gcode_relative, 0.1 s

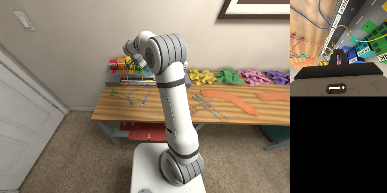R 653 147 139, 27 -47 -84, 87 50 0, 10. Base. Camera 1 151 578, 65 1 -76, 2 -100 0

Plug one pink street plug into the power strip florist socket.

G91 G1 X0.1 Y0.0 Z-4.7 A0.0 B0.0 C0.0 S0.0
